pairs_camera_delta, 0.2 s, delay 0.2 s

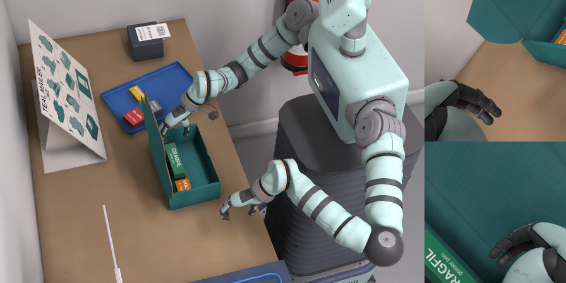R -110 -16 1829, -3 65 76, -94 24 -23, 49, tips 12 8 105, 18 70 105, 3 70 105. L 72 192 1635, -3 64 77, 99 -8 10, 50, tips 13 -9 104, 18 -70 106, 3 -71 105. Base. Camera 2307, 2 -64 -77

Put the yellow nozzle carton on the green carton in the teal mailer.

R: position x=-21 y=-69 z=+66 rotation rx=+0.3 ry=-2.7 rz=-3.8 grip=+1 thumb thumb_x=+0 thumb_y=-1 thumb_z=+0 index index_x=+0 index_y=+0 index_z=+0 middle middle_x=+0 middle_y=+0 middle_z=+0 | L: position x=+0 y=-1 z=+0 rotation rx=-0.1 ry=+0.0 rz=+0.0 grip=+1 thumb thumb_x=+0 thumb_y=+0 thumb_z=+0 index index_x=+0 index_y=+0 index_z=+0 middle middle_x=+0 middle_y=+0 middle_z=+0 | base forward=+0 left=+0 turn_left=+0.0
